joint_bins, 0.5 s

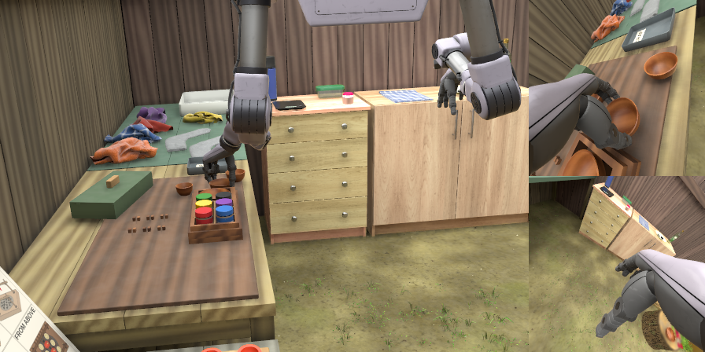R joints -9 16 120 12 -74 9, 430 -330 245, 0 0 -100, 100 0 0, 96, tips 15 -12 123, 26 105 124, 5 106 125, -16 106 122, -40 102 103. L joints -16 5 87 -31 -53 70, 343 381 58, 0 0 -100, -61 -79 0, 69, tips 14 -7 125, 24 -90 126, 5 -90 125, -11 -40 61, -27 -37 55. Torso joints 661. Base. Camera -1271 166 600, 95 5 -31, 3 -100 -5

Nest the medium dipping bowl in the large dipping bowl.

128 128 128 128 128 128 255 128 128 128 128 128 128 128 128 128 128 128 128 128 128 128 92 136 203 144 91 111 143 128 130 129 128 126 128 128 127 128 128 127 125 128 127 125 128 128 128 128
